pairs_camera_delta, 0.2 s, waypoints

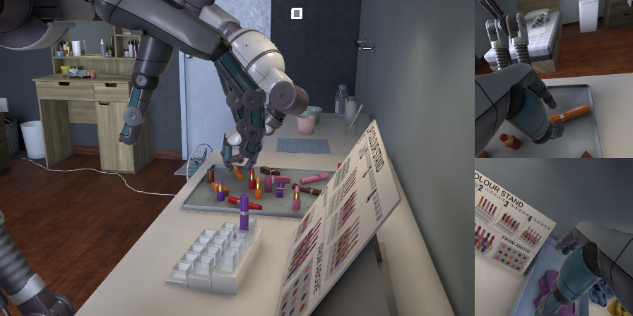R -55 -27 529, 0 96 29, 97 7 -22, 119, tips 21 -14 152, 30 130 154, 6 130 155. L 6 21 1352, -6 82 57, 98 -6 19, 17, tips 21 -32 153, 23 -84 155, 8 -54 93. Base. Camera 462, 0 -96 -30

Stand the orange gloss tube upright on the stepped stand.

R: position x=+0 y=+0 z=+0 rotation rx=+0.1 ry=+0.0 rz=+0.0 | L: position x=+0 y=+6 z=+2 grip=+1 thumb thumb_x=+0 thumb_y=+0 thumb_z=+1 index index_x=+0 index_y=+0 index_z=+0 middle middle_x=+0 middle_y=+0 middle_z=+0 | base forward=+0 left=+0 turn_left=+0.0
